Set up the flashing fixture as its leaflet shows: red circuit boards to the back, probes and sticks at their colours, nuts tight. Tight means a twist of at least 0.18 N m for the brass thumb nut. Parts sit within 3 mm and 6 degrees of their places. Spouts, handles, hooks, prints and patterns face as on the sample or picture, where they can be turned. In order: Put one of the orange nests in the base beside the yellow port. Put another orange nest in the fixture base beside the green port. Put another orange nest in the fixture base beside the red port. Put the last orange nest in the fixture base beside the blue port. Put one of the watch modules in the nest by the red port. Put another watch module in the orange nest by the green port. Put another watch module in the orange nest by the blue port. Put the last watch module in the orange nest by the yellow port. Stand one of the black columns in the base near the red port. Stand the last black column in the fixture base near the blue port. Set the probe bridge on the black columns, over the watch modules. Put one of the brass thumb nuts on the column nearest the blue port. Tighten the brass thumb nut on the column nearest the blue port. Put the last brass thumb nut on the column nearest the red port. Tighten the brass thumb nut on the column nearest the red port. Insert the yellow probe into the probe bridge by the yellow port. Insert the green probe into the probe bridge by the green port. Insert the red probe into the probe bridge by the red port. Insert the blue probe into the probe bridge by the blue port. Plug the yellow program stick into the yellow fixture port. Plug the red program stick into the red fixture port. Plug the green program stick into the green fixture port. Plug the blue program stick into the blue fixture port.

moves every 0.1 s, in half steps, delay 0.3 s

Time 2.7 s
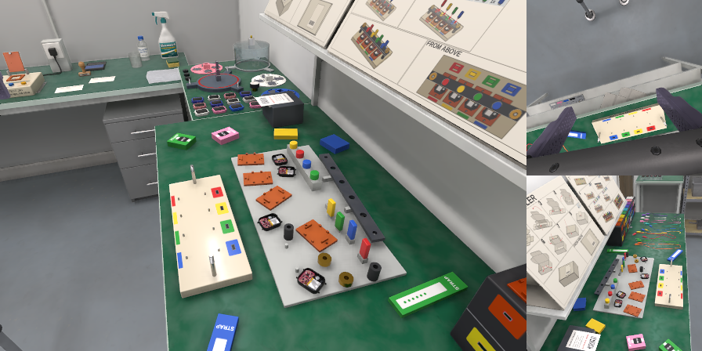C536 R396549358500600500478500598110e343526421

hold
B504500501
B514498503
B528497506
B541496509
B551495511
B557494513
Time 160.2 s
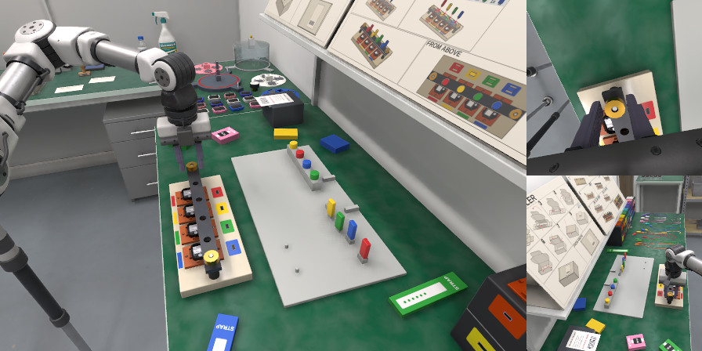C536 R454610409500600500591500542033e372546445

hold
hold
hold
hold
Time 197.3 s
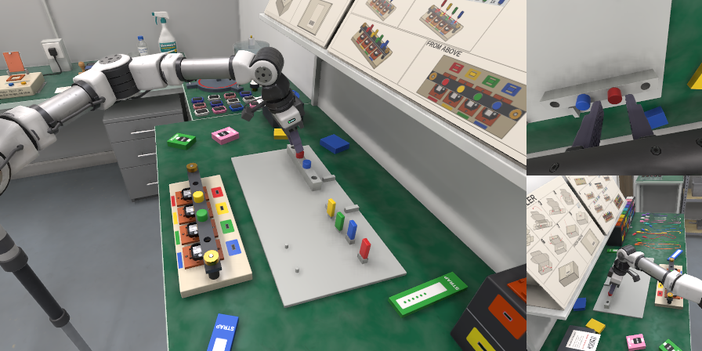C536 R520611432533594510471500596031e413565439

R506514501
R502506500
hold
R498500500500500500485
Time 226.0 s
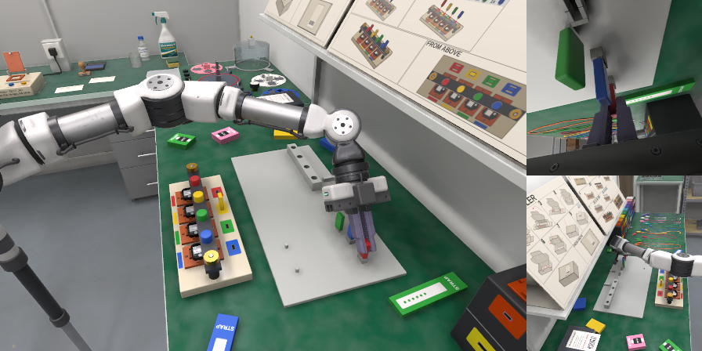C536 R545615348516574435597500525008e448566406

R457474523494498497500
R435480535492498497500
R413484553494500497500
R401488565
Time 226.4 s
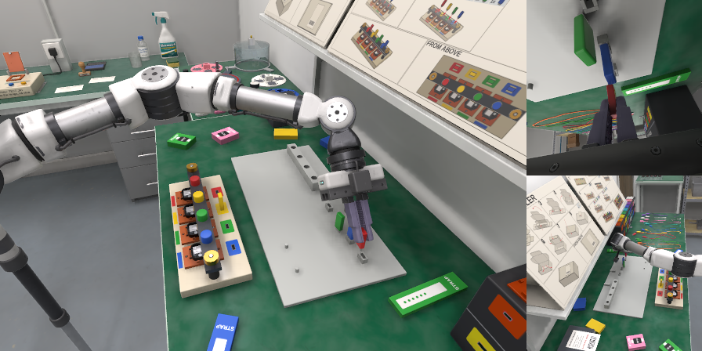C536 R540609351518572433597499525008e443562413

R396490570500500502500
R393492572500498502500
R393494574502498502500
R393494576
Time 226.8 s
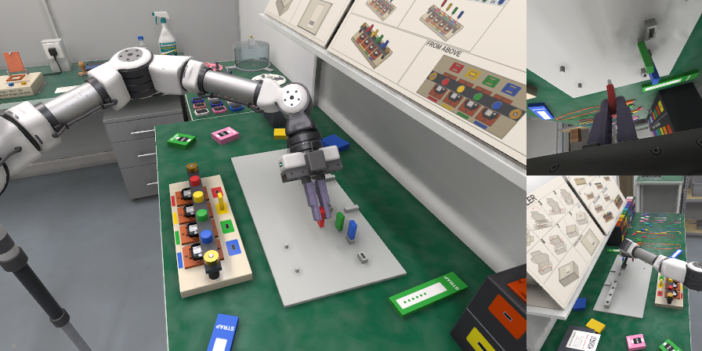C536 R520606364520571432597498526008e423557431

R393496574502500502500
R393498574503500505500
R395500574503500505500
R400506571502500502500
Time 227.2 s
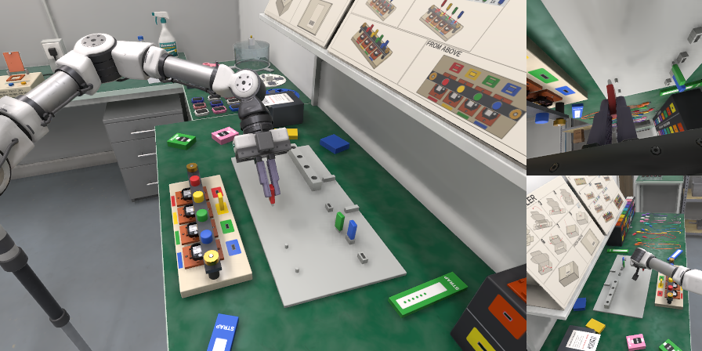C536 R496605379520572433596498528008e399553442

R416516558502500502500
R437526543502500502500
R462532528
R481532515
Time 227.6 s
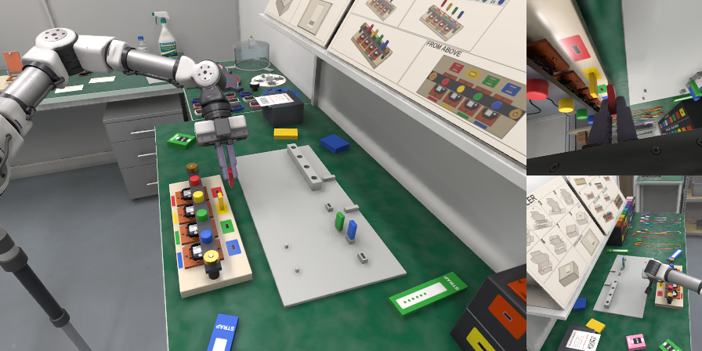C536 R475606394520573435596499529008e376552446

R493520505
R498508502
hold
hold
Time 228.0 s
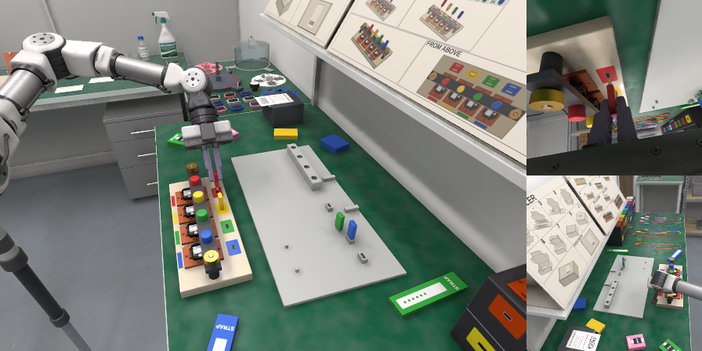C536 R470612397519574435596500529008e371554447

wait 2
R500504498
R500510498500498498500
R500510498
R500510500
